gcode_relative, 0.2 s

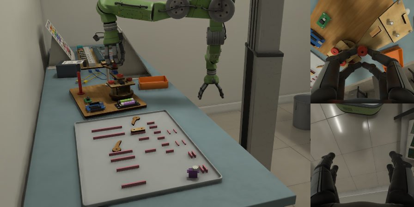R 71 -458 598, 0 0 -100, 99 13 0, 126, tips 18 -74 147, 18 74 147, -18 74 147, -18 -74 147. L 552 138 973, -10 2 -99, -25 -97 0, 20, tips 19 18 147, 18 -18 147, -18 -8 143, -18 6 143. Base. Camera 270 1523 1314, 8 -93 -36, -100 -7 -3

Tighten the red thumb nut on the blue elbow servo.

T2 G91 G1 X-0.4 Y-0.3 Z-0.1 A-0.4 B-0.2 C1.0 S22.3
T2 M100 (thumb) 0.0 1.9 0.2
T2 M100 (index) 0.0 -1.8 0.2
T2 M100 (middle) 0.0 -1.6 0.4
T2 M100 (ring) 0.0 1.6 0.4
